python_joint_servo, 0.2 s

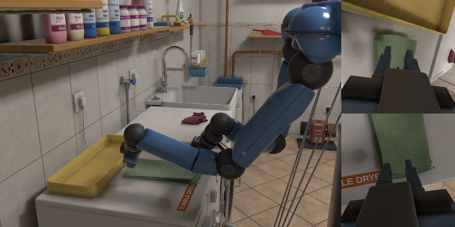R joints -52 13 109 -37 -110 31, 443 51 922, 51 -25 -82, 0 -96 29, 30. L joints 0 28 81 38 -86 10, 669 78 921, 32 -61 -72, -5 -77 63, 30. Torso joints 650. Base. Camera 194 1209 1471, 26 -92 -29, -96 -27 -2
right.servo_j([-0.915, 0.229, 1.900, -0.638, -1.917, 0.547])
right.gripper.move(0.030)
left.servo_j([-0.004, 0.494, 1.415, 0.659, -1.502, 0.166])
left.gripper.move(0.030)
torso.move(0.650)
base.move(0.000, 0.000, 0.000)

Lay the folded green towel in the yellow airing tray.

right.servo_j([-0.914, 0.214, 1.948, -0.601, -1.909, 0.522])
right.gripper.move(0.042)
left.servo_j([-0.015, 0.548, 1.409, 0.572, -1.646, 0.220])
left.gripper.move(0.043)
